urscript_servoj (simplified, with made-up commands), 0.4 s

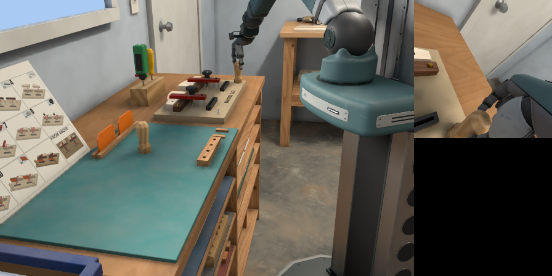R joints 89 53 75 13 0, 94 -725 902, 0 -4 -100, 1 -100 4, 21, tips 13 24 125, 18 75 125, 7 45 69. Torso joints 635. Base. Camera 671 858 1284, -24 -89 -39, -96 27 -3
servoj([1.5560, 0.9218, 1.3020, 0.2291, 0.0064])
rq_move(199)
set_thumb([0.013, 0.024, 0.125])
set_index([0.018, 0.075, 0.125])
set_middle([0.007, 0.045, 0.069])
set_torso([0.635])
set_base([0.000, 0.000, 0.0000])

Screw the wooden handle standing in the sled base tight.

servoj([1.5569, 0.9222, 1.3012, 0.2295, 0.0061])
rq_move(255)
set_thumb([0.002, 0.040, 0.124])
set_index([0.030, 0.058, 0.123])
set_base([0.000, 0.000, -0.0001])
